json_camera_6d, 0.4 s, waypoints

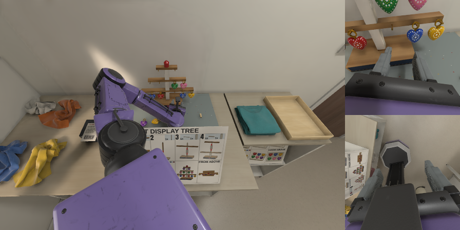R 378 232 221, 0 62 78, 54 66 -52, 94. L 29 -75 849, 7 -52 85, 96 26 8, 46. Base. Head 57 52. Camera 708, 0 -62 -78
{"right": {"position": [0.378, 0.232, 0.221], "rotation": [0.841, -0.423, 0.337, 0.541, 0.658, -0.523], "gripper": 0.094}, "left": {"position": [0.029, -0.075, 0.849], "rotation": [0.260, -0.814, -0.519, 0.963, 0.256, 0.081], "gripper": 0.046}, "base": [0.000, 0.000, 0.000], "head": [1.001, 0.899]}

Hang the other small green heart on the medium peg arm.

{"right": {"position": [0.377, 0.232, 0.221], "rotation": [0.841, -0.424, 0.336, 0.540, 0.659, -0.524], "gripper": 0.094}, "left": {"position": [-0.058, -0.055, 0.833], "rotation": [-0.184, -0.968, -0.172, 0.974, -0.156, -0.163], "gripper": 0.046}, "base": [0.000, 0.000, 0.000], "head": [1.001, 0.899]}
